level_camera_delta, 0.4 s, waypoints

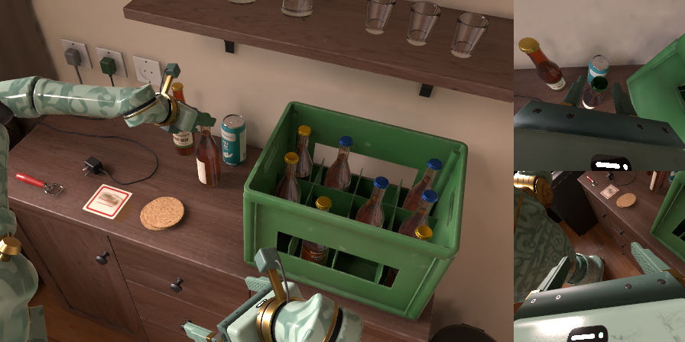R -40 635 317, -59 64 49, 71 12 69, 110. L -121 696 825, 48 64 61, 79 0 -62, 49. Camera 1750, 1 73 68, 100 -1 0

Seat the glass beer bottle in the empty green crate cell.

R500500500 L507510507499501500500
